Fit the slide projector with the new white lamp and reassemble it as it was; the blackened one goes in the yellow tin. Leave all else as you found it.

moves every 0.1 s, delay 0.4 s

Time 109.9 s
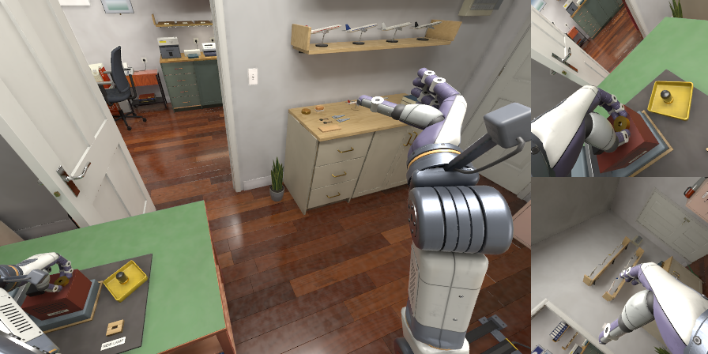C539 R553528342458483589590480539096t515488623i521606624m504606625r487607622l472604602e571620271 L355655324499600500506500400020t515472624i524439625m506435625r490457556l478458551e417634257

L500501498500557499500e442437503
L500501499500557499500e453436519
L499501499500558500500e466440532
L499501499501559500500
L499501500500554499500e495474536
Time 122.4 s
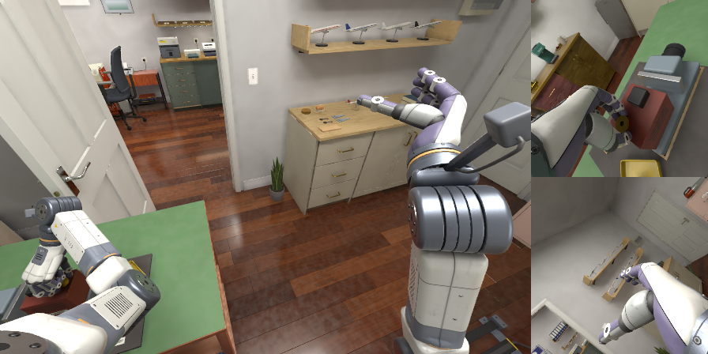C539 R553528342458483589590480539096t515488623i521606624m504606625r487607622l472604602e571620271 L354655323500600500531500595025t515476625i524436626m506437626r490460566l478461560e427623298

L500500500501559500500t502480494i499512497m499511496r500500497l501499497
L500500500500558500500
L500500501500558500500i498511496r500500497l500500498e485509441
L501500501500558500500t501479494r500500497l500500498
L501500501501558500500
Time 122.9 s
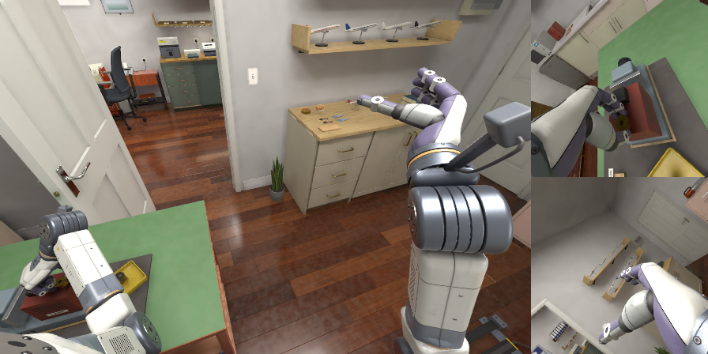C539 R553528342458483589590480539096t515488623i521606624m504606625r487607622l472604602e571620271 L354655323500600500590500543021t515473624i524435626m506437625r490460563l479461556e432634280

L501500500501559499500
L501500500501559499500t502480494r500499498l500499499
L501500500501559499500
L501500500501557499500
L501500500500557499500i498512497r499499499l500499499e455470491
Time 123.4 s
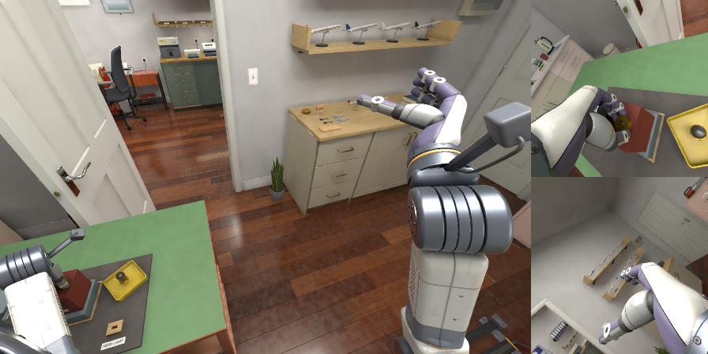C539 R553528342458483589590480539096t515488623i521606624m504606625r487607622l472604602e571620271 L355655323500600499583500444021t514472624i524436625m505437626r490460559l479460553e424637251

L502500500500558499500
L502500500500558499500
L501500499500559499500t503480494r500498499
L501500499500559499500
L501500499500559499500
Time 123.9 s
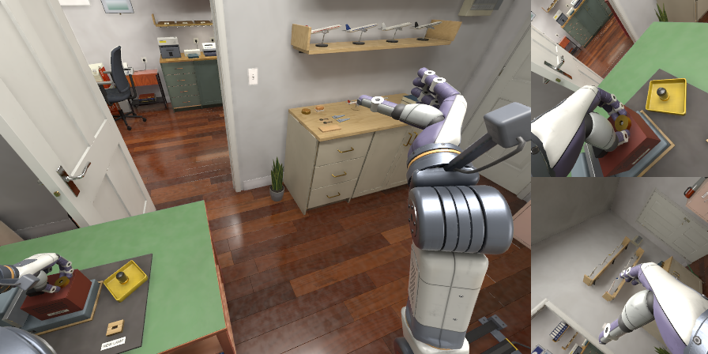C539 R553528342458483589590480539096t515488623i521606624m504606625r487607622l472604602e571620271 L355655323499600500495499400021t514472624i524436625m505437626r490459557l478459552e400624236

L501500499500559500500
L501500499500558500500t504478494i499510497e477463543
L501500499500556500500e476455541
L500500499499556500500
L500500498499555500500
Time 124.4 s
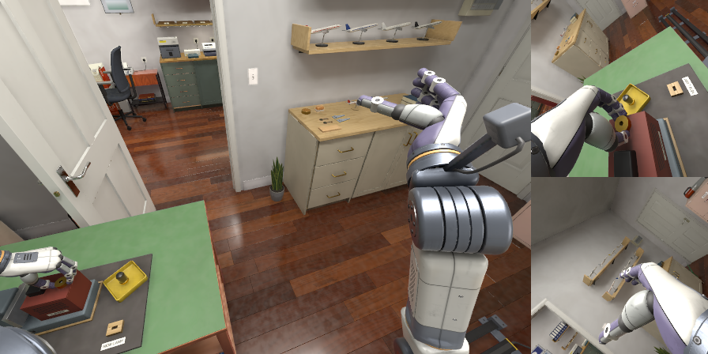C539 R553528342458483589590480539096t515488623i521606624m504606625r487607622l472604602e571620270 L355655323500600500412500453021t513473624i524437626m505438625r490457556l478459551e381608249

L500500499500537500500
L499500499500516500500t503478493m500508496
L499500499500503500500
hold
L500500499
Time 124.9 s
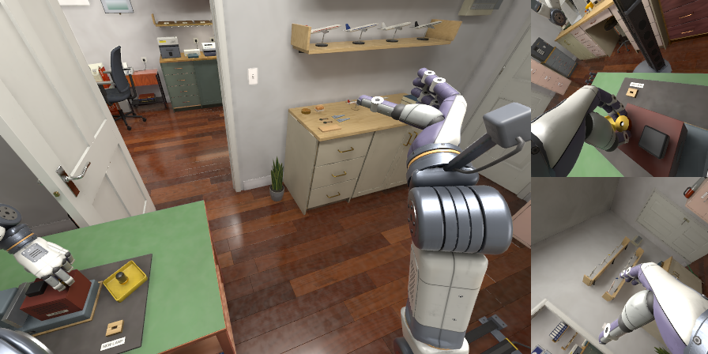C539 R553528342458483589590480538096t515488623i521606624m504606625r487607622l472604602e571620270 L355655323500600500412500547021t515474625i524437626m505438625r490457556l478459551e372590269

hold
hold
L500499499t502488497i499506498m500505498e498495500
Lt500499500i500501500m500501500e497493499
L500498499t500502500i500498500m500498500
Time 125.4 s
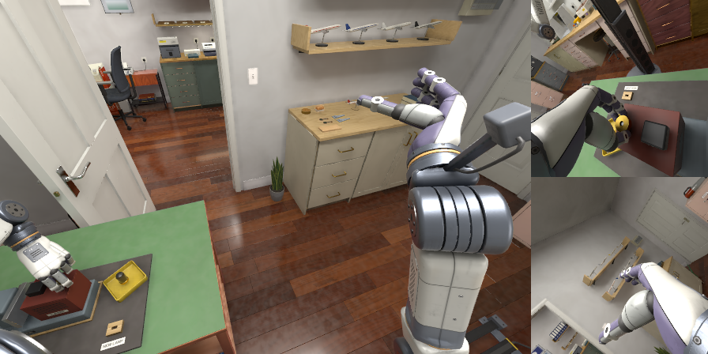C539 R553528342458483589590480539096t515488623i521606624m504606625r487607622l472604602e571620270 L355655323500600500415500553021t514473624i524437626m505438625r490457556l478459551e372589271

L500498499500496500500t500504500i500496500m500496500e496492498
L500498500500477500500t501506500i500491500m500491500r500501502l500501502e493490488
L500499500500456500500i500493500r500503503l500501503
L501499500500444500500t501501500i499496500m501495500r500503505
L500499500501441500500t500498500r500501506l501501505
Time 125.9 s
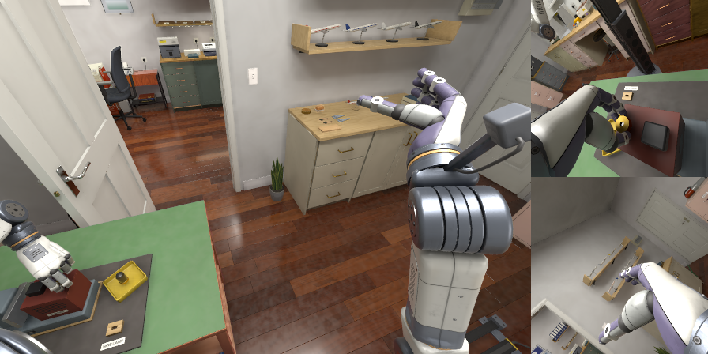C539 R553528342458483589590480539096t515488623i521606624m504606625r487607622l472604602e571620270 L355655323500600500415500552025t514476625i525436626m505436625r490457556l478459551e372587271

L499499500501440500500r500500505
L499499500501441500500r500501503l500500503
L499499500500441500500r500500502l500500502
L499500500500442500500r500500502
L500500500501442500500
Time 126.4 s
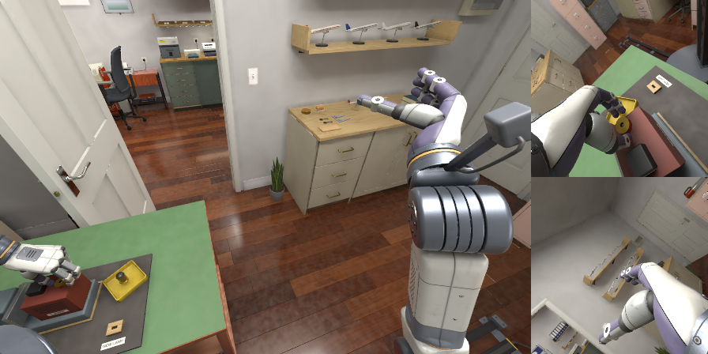C539 R553528342458483589590480539096t515488623i521606624m504606625r487607622l472604602e571620271 L355654323500600500403500474036t515479625i524428626m506428625r490460562l478460556e370590256

L500500501501444500500l501500501e529527464
L500499501501446501500e533533477
L500500501501445501500
L501500501500445501500e533534499
L501500501500444500500
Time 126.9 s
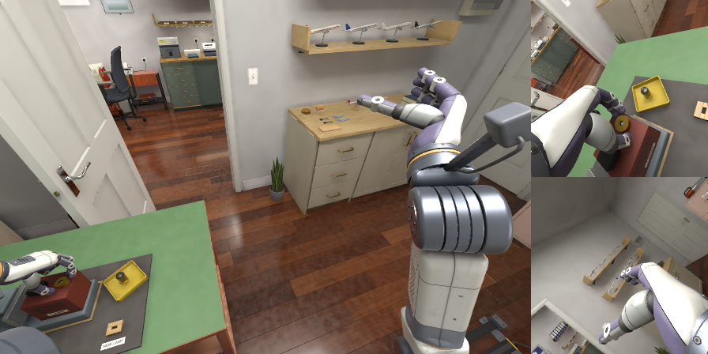C539 R553528342458483589590480539096t515488623i521606624m504606625r487607622l472604602e571620271 L355654323500600499472499404035t515478625i524428626m506428625r490460566l478460559e378599230

L500500502500442500500
L500500501500441500500
L500500501499440501500
L500500501499441501500
L500501501499442500500e519515561
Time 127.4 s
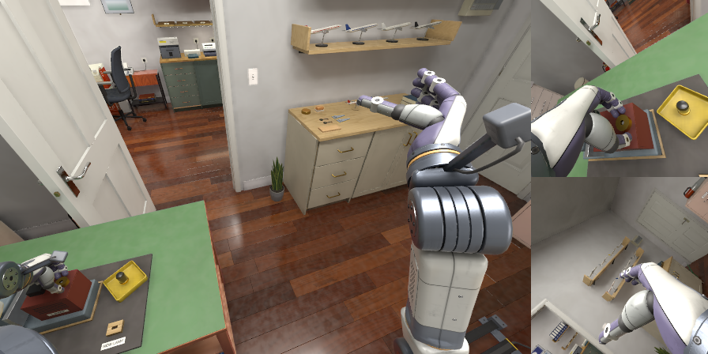C539 R553528342458483589590480538096t515488623i521606624m504606625r487607622l472604602e571621271 L355654323501600500564500423035t515478625i524428626m506428625r490460566l479460559e395617226

L500501500499441499500
L500501500498445499500
L500501500498449499500e516497561
L499500500499450500500e530494571
L500501500499449500500e540485582
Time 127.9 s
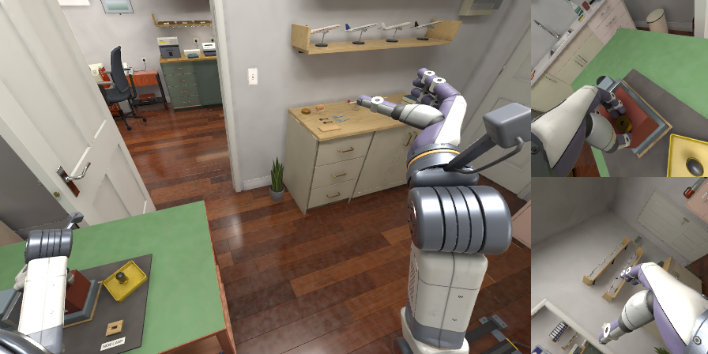C539 R553528342458483589590480538096t515488623i521606624m504606625r487607622l472604602e570620270 L354654323500600502599500516035t515478625i524428626m507429625r490460566l479460559e409631250

L504502501499451499500e535474581
L504502501498469499500e518477551
L502501501498488499500e505489520
hold
hold
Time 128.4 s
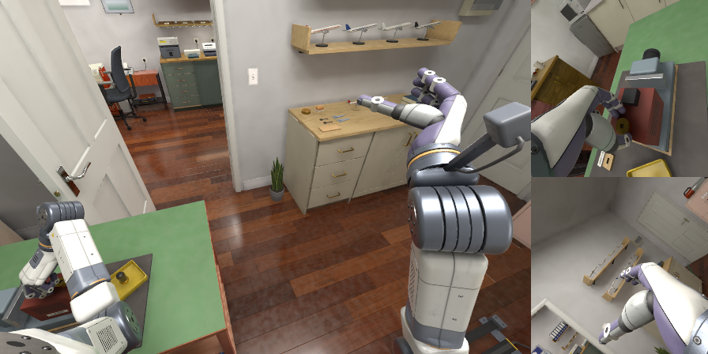C539 R553528342458483589590480538096t515488623i521606624m504606625r487607622l472604602e571620271 L354654323499600502548499588036t515479625i524428626m506428625r490460566l479460559e422629284

hold
L501501501t500493500i500506500m500505500
Le504499504
L500501500t500493500i500506500m500505500
Lt500499500i500506500m500505500
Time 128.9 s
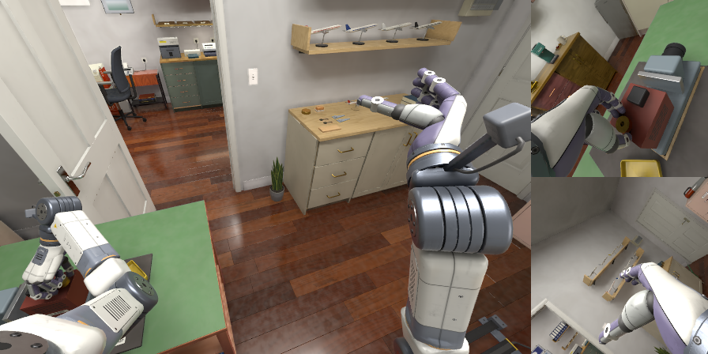C539 R553528342458483589590480538096t515488623i521606624m504606625r487607622l472604602e571621271 L355655323500600500530500595035t515479625i524428626m506428625r490460566l479460559e427624298

Lt500500499i500501500m500505500
L500500499500504500500m500505500
L500501500500523500500t501490498i500504499m500501499
L500501501501544500500t502482496i499508498m500503498r500500498l500500498
L500500500501555500500t501484497r500500497
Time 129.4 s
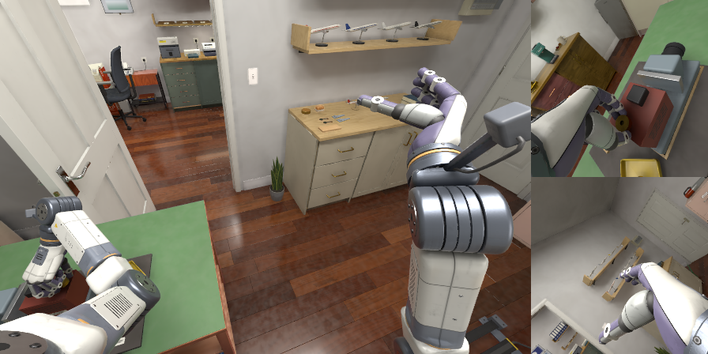C539 R553528342458483589590480539096t515488623i521606624m504606625r487607622l472604602e571620271 L355655323500600500530500595025t514475625i524435626m506435626r490460566l479460559e427623298

L500499499500559500500t502485496i499509497m499506497l500500497
L500500500500558501500t502483496i499510497m499507497r500500497e499520442
L500500500500558500500t502482495i498511497m499508497r500500497l501500498
L500500500501558500500t502480494i498512496m500508497l501499498
L500500500501559500500t502479494i498513496m500509497r500500497l501499498e477501440
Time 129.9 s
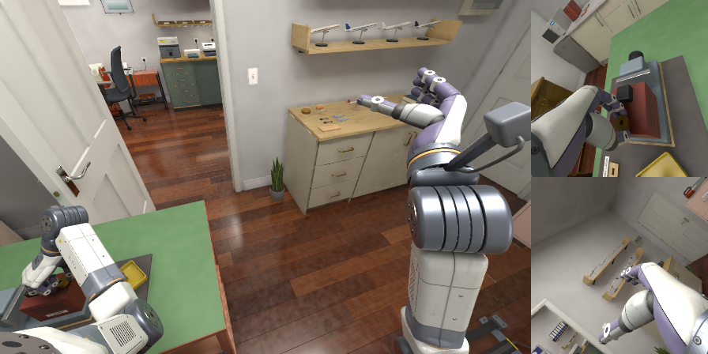C539 R553528342458483589590480539096t515488623i521606624m504606625r487607622l472604602e571620271 L354655323501600500580499561022t515473625i524435626m507435625r490460564l479460558e431631286

L500500500501559500500i498513496l500500498
L500500500501559500500r500499497l500500498
L501500500501558499500
L501500500500558499500l500499498
L501500500500558499500e452471478
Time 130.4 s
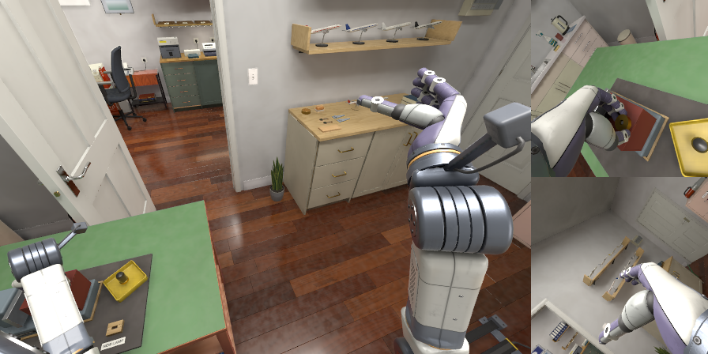C539 R553528342458483589590480539096t515488623i521606624m504606625r487607622l472604602e571621271 L355655323500600499593500463021t514472624i525435626m506436625r490460560l479460554e427638257

L501500500501558499500t504480494r499499499
L501500500501559499500e457471506
L501500500500558499500
L501500500500558499500r500499499l500499499
L501500499500558499500
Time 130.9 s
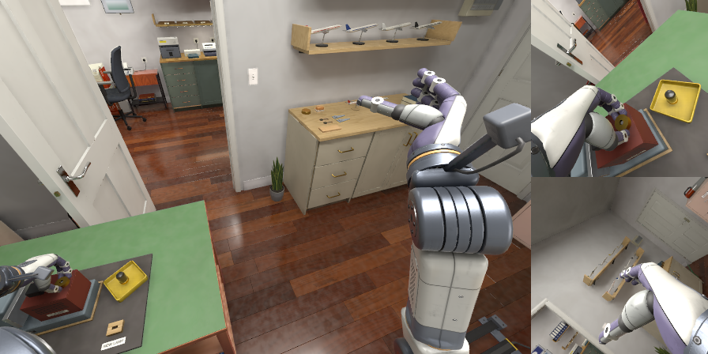C539 R553528342458483589590480539096t515488623i521606624m504606625r487607622l472604602e571621270 L355655323499600499516499401021t513472625i524435626m506436625r490459557l479459552e405627236

L502500499499559499500
L502500499499559499500
L501499499499558499500e475461545
L501499499499558500500e480460544
L500500498499558500500
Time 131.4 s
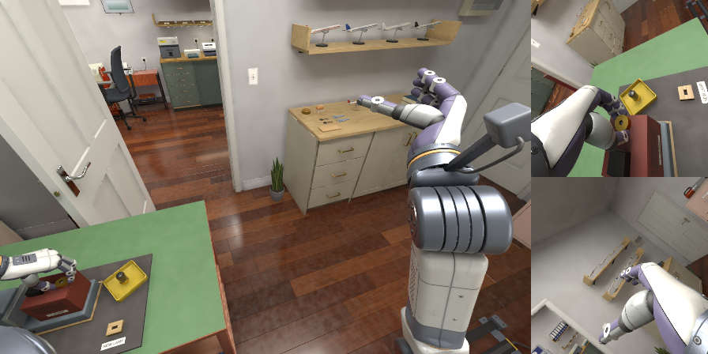C539 R553528342458483589590480539096t515488623i521606624m504606625r487607622l472604602e571620271 L355656323499600501430500428021t514472625i524436626m506436625r490458556l478458551e384611244

L500499498499554500500
L499499498499536500500t503477493m500506497r500499500
hold
hold
L500499498500500500500
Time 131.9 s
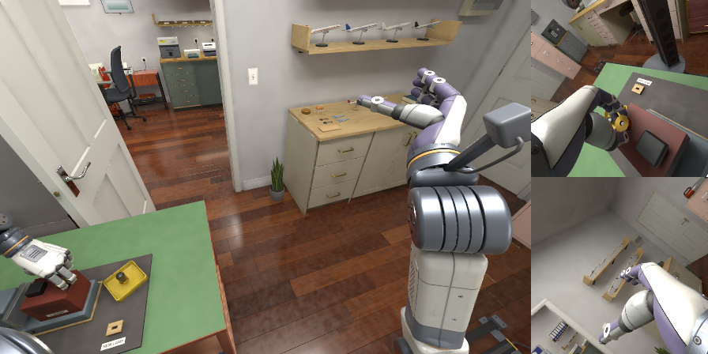C539 R553528342458483589590480538096t515488623i521606624m504606625r487607622l472604602e571620270 L355656323500600501406500533021t514473625i524437626m506438625r490458556l478458551e373593266

L500499499
hold
Lt502489497i499506498m500503498
Lt499500500i500501500m500501500e498496499
L500498499t500502500i500498500m500498500
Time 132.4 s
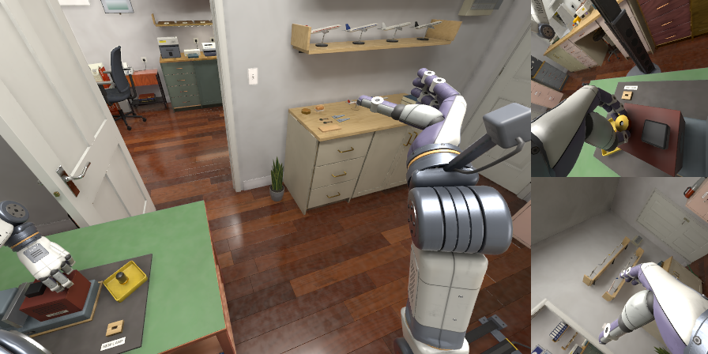C539 R553528342458483589590480539096t515488623i521606624m504606625r487607622l472604602e571621270 L355656323500600500415500553021t514473625i524437626m506437625r490457556l478458551e373591271

Lt500504500i500496500m500496500e496492500
L499498500500488500500t501505500i500491500m500492500r500501502l500501501e494489494
L499498500500468500500t502504500i500493500r500500504l501503503
L500498500500452500500t502501500r500502506l500501504e496505467
L501499499500447499500t501499500r500501503l501502504
L500499500501446500500r500503504l500501506
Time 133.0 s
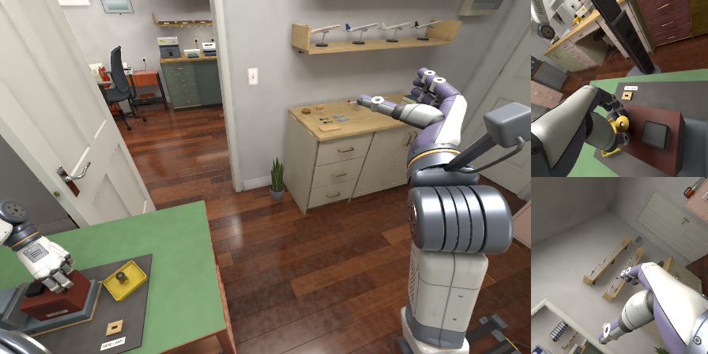C539 R553528342458483589590480538096t515488623i521606624m504606625r487607622l472604602e571620271 L355655323500600500415500553027t513477625i524435626m506435625r490457556l478458551e372589271

L500500500501446500500i500501500r500502503
L500500500500446500500r500501503
L500501500500446500500r500500502
L500501500500446500500t500499500
L500501500500446500500r500499501
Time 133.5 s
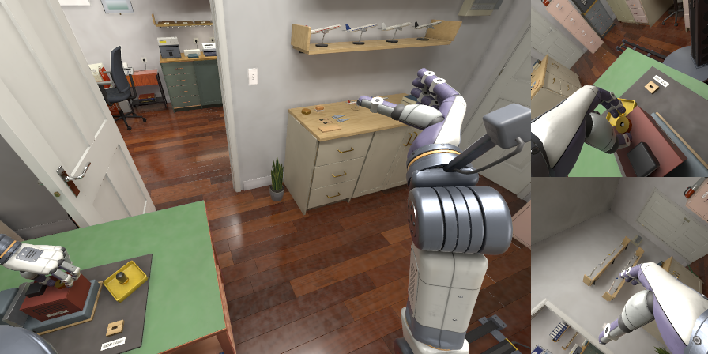C539 R553528342458483589590480539096t515488623i521606624m504606625r487607622l472604602e571621270 L355655323500600500402500480036t515479625i524428626m506428625r490459562l479461556e371592255

L500501501501457500500
L501500501501478500500
hold
L500502501500500500500
hold
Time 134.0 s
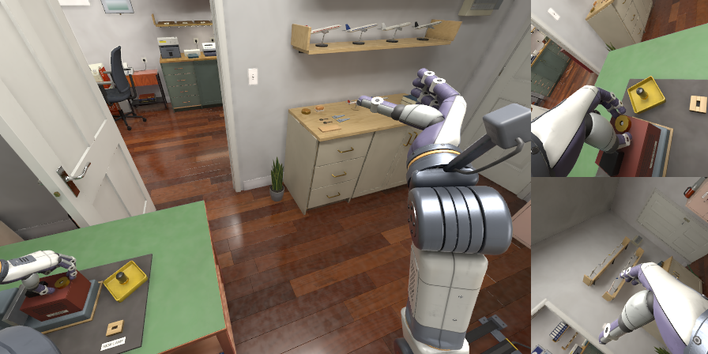C539 R553528342458483589590480539096t515488623i521606624m504606625r487607622l472604602e571621270 L355655323500600499460499408034t515478625i524429626m506428625r490460565l478461559e380603231

hold
hold
hold
Lt500493500i500506500m501504501
L500501500
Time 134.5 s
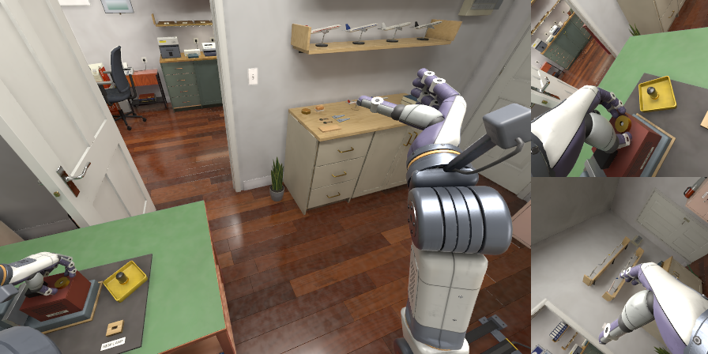C539 R553528342458483589590480539096t515488623i521606624m504606625r487607622l472604602e571621270 L355655323500600500479500402034t515478625i524429626m506428625r490459566l478461559e383605227

Lt500493499i499506499m500505500
Lt500499500i499506500m500506500
Li500501500m500506500
L500500500500503500500t500492498i500503499m500503499
L500501500500521500500t502477493i499508497m499508496r500500498l501499498
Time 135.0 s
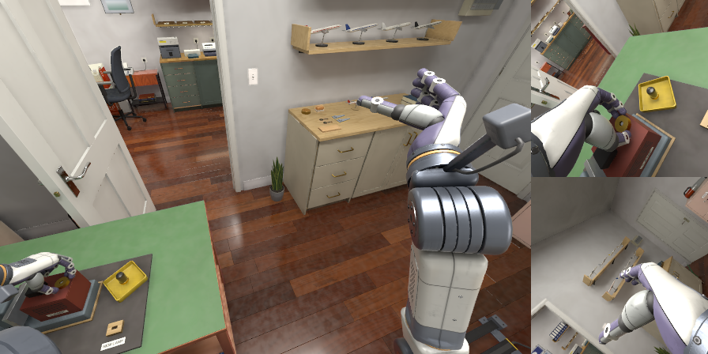C539 R553528342458483589590480539096t515488623i521606624m504606625r487607622l472604602e571621270 L355655323500600500478500402027t515474625i524433626m507431626r490459566l478461559e382605227

L500501499500540500500t503467487i498514495m499513493r500500497
L500500501500551500500t502474491i498511497m500511495l501499497
L500500502500553500500t502474490i498511496m500513494r500500497
L501500502500554500500t503471489i498513496m500514494r500500497l500500498
L501500502500553500500t503468486i497514495m499515493l500500498
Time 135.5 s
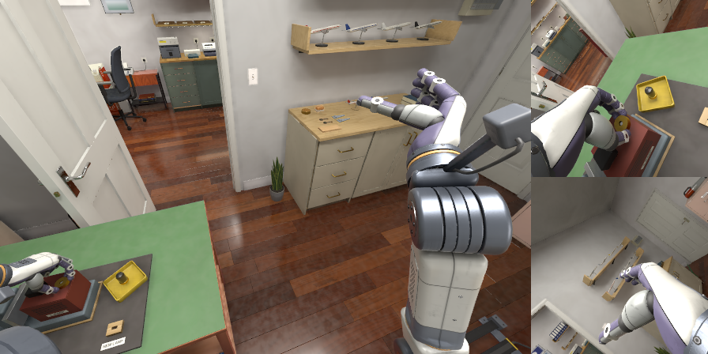C539 R553528342458483589590480539096t515488623i521606624m504606625r487607622l472604602e571621270 L355656323500600500468500405022t515472625i524436625m506434626r490459565l478461559e381604229

L501500501500554500500t503466485i497514495m499515493r500500497l500500498
L501499501500550500500l500499498
L501499501500532500500t501466485m500514494r500499497l500499498
L502499501500513500500
Lt499467486i498516494l500499498
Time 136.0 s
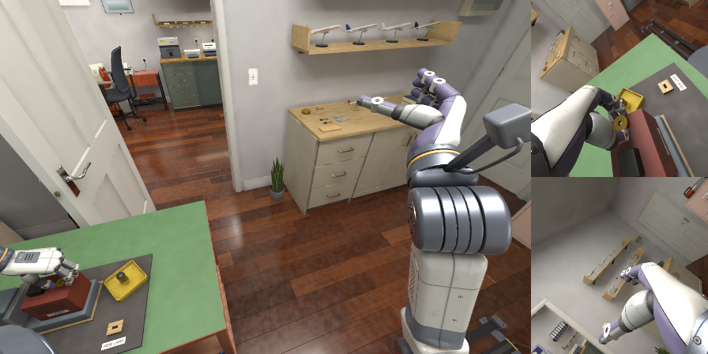C539 R553528342458483589590480538096t515488623i521606624m504606625r487607622l472604602e571621271 L355656323500600500405500468020t517471624i524437625m506435625r490460561l479460555e373595252

Lr499499498
hold
Lt499482494i499508497m500507497r500499500
Lt501500500i499500500m500501500r501501501l500501501
L502498501t500502500i500498500m500498500
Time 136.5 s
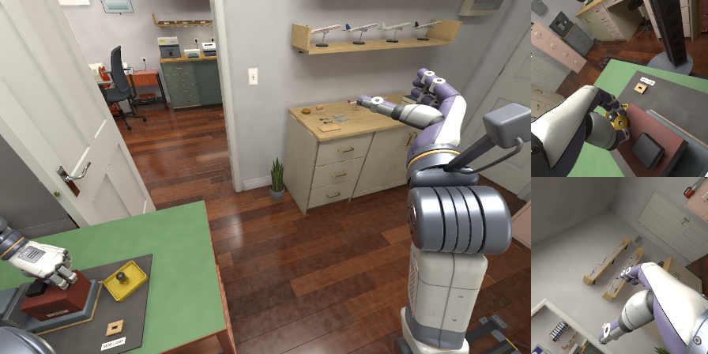C539 R553528342458483589590480539096t515488623i521606624m504606625r487607622l472604602e571621270 L355656323500600500401500515019t518470624i523437625m505435625r490459557l478459552e371590264

Lt500503500i500496500m500496500
L501496500t499509499i500489500m500489500r500501502l500500502
L501490500t497514499i500487500m500488500r500502503l500500503
L501482500t497512499m501491500r499501505l501501503
L500473500t498505500l500501502e494488493
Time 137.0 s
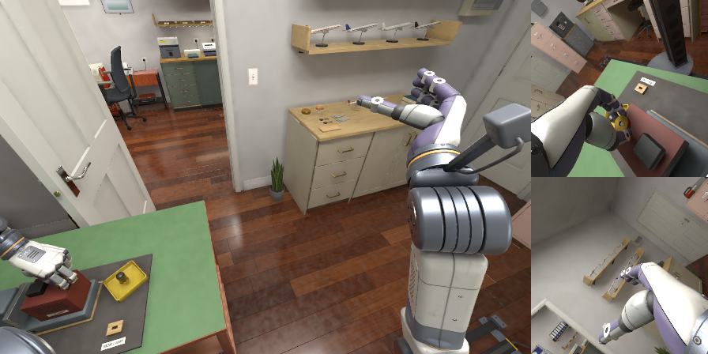C539 R553528342458483589590480538096t515488623i521606624m504606625r487607622l472604602e571621270 L355655323501600500401501515024t519474625i523435625m505435625r491459557l478459552e371590264

L500475499t499499500l500500502e493486494
L500486500r500500502l500500502
L500497500r500500502
Lr500500502l500500502
Lr500500502
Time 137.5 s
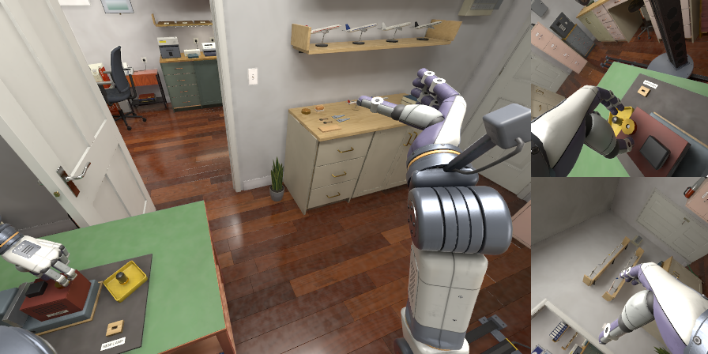C539 R553528342458483589590480539096t515488623i521606624m504606625r487607622l472604602e571621270 L355648323500600501401500515050t516487624i523422625m506422625r490461562l478460555e370587262

L502498499500500501500t500506500i500494500m500494500l501500501
L508487494502500503500t500518500i500482500m500482500r500499501l501501501
L514475489505500506500t500526499i500476500m500473500
L521471482508500510500t500521499
L527474478510500512500i500490499
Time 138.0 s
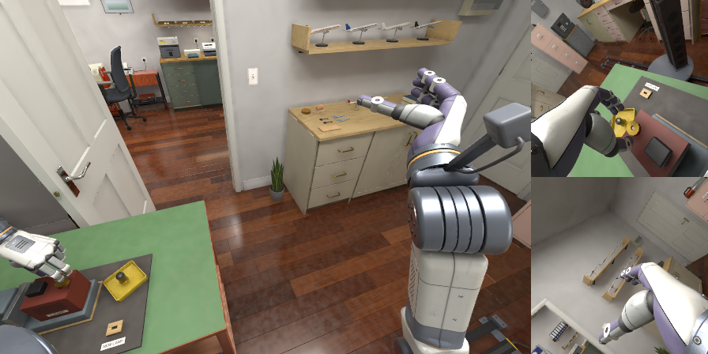C539 R553528342458483589590480539096t515488623i521606624m504606625r487607622l472604602e571620270 L355645323500600500401500515048t515485624i523422625m506422625r490460565l478460558e369584261

L530476476510500513500m500497500
L529478478510500513500
L524482482508500511500i500499500
L519486486506500508500
L511492492503500504500
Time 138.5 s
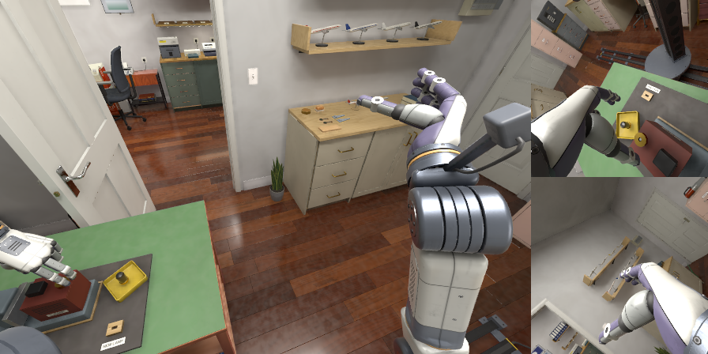C539 R553528342458483589590480539096t515488623i521606624m504606625r487607622l472604602e571620271 L363634317487599510402486514096t515512623i523396625m506394625r490460566l479461559e370589244

hold
hold
hold
hold
hold
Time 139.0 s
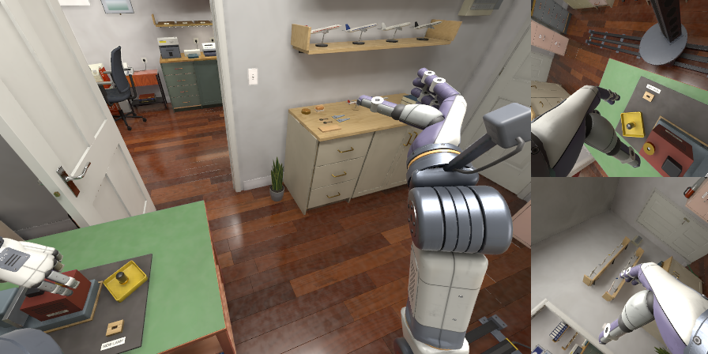C539 R553528342458483589590480538096t515488623i521606624m504606625r487607622l472604602e571620271 L373625309470593523406467511096t515512623i524394624m506394625r490460566l479461559e375594229

hold
hold
hold
hold
hold
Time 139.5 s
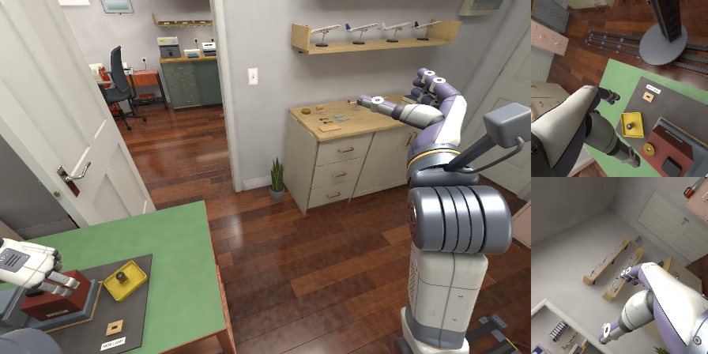C539 R553528342458483589590480539096t515488623i521606624m504606625r487607622l472604602e571620270 L373625309470593523406467511096t515512623i524394624m506394625r490460566l479461559e375594228

hold
hold
hold
hold
hold
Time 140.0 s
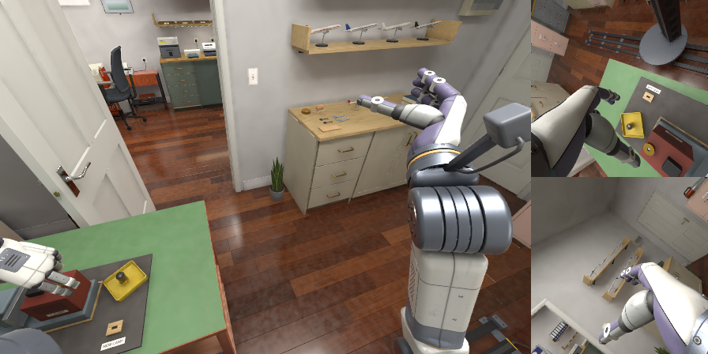C539 R553528342458483589590480539096t515488623i521606624m504606625r487607622l472604602e571620270 L373626309471593523406468511096t515512623i524394624m506394625r490460566l479461559e375594228

hold
hold
hold
hold
hold
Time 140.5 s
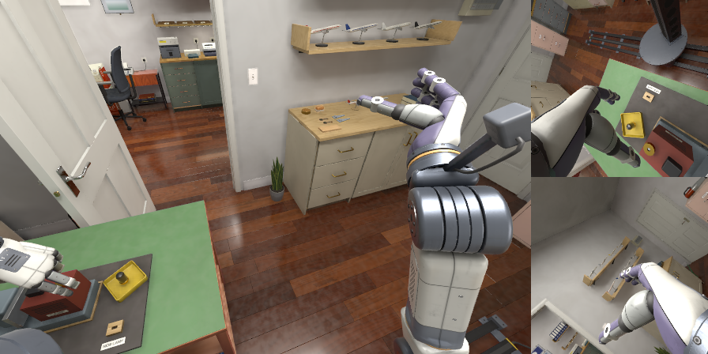C539 R553528342458483589590480539096t515488623i521606624m504606625r487607622l472604602e571620271 L373625309471593523406468511096t515512623i524394624m506394625r490460566l479461559e375594229

done
